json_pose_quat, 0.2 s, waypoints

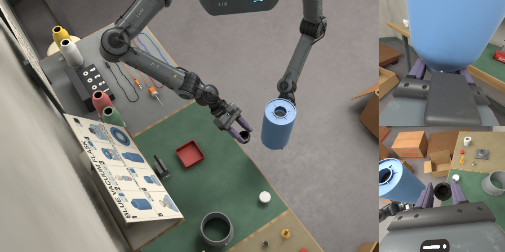R 534 -31 283, 51 62 -60, 77 -63 1, 43. L 461 108 34, 92 -39 0, -39 -92 0, 67. Camera 1210 -149 1627, -48 -6 -88, 4 100 -9
{"right": {"position": [0.534, -0.031, 0.283], "rotation": [0.188, -0.808, -0.384, -0.406], "gripper": 0.043}, "left": {"position": [0.461, 0.108, 0.034], "rotation": [0.140, 0.692, -0.138, 0.695], "gripper": 0.067}}

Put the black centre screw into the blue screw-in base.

{"right": {"position": [0.499, 0.035, 0.366], "rotation": [0.221, -0.776, -0.433, -0.402], "gripper": 0.036}, "left": {"position": [0.461, 0.109, 0.035], "rotation": [0.142, 0.693, -0.139, 0.693], "gripper": 0.059}}
